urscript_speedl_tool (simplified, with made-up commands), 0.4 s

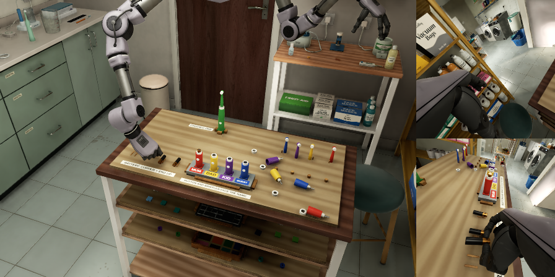R -228 897 1156, -2 91 42, 81 26 -53, 1, tips 14 35 107, 22 57 108, 5 45 63, -12 43 56, -28 40 50. L 648 492 1430, 0 100 0, -75 0 66, 96, tips 15 12 123, 26 -105 124, 5 -106 125, -16 -106 122, -40 -102 103. Base. Camera 953, 0 58 82, 100 0 0

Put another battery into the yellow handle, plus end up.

right: speedl(in_tool([0.060, 0.095, -0.091, 0.42, -0.35, 0.22]), a=5)
right: rq_move(255)
right: set_thumb([-0.003, -0.015, 0.008])
right: set_index([0.000, 0.014, 0.010])
right: set_middle([0.000, 0.000, 0.000])
right: set_ring([0.000, 0.000, 0.000])
right: set_little([0.000, 0.000, 0.000])
left: speedl(in_tool([0.000, 0.000, 0.000, 0.00, 0.00, 0.00]), a=5)
left: rq_move(0)
left: set_thumb([0.000, 0.000, 0.000])
left: set_index([0.000, 0.000, 0.000])
left: set_middle([0.000, 0.000, 0.000])
left: set_ring([0.000, 0.000, 0.000])
left: set_little([0.000, 0.000, 0.000])
set_base([0.000, 0.000, 0.000])
